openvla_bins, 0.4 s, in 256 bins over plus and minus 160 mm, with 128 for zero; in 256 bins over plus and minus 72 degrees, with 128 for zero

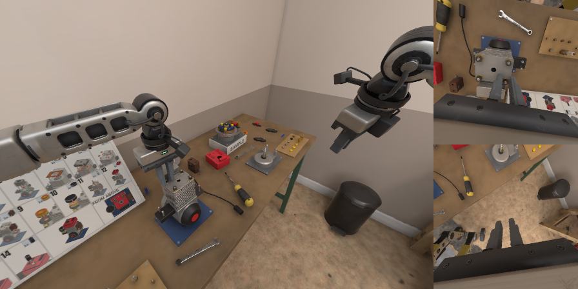R 300 2 400, 6 63 77, 87 -42 27, 15. L -143 99 472, 1 84 55, -73 38 -57, 15. Base. Camera 541, 0 -83 -55

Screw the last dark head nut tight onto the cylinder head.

128 128 128 128 128 128 35 126 128 128 128 154 145 1 128 128 128
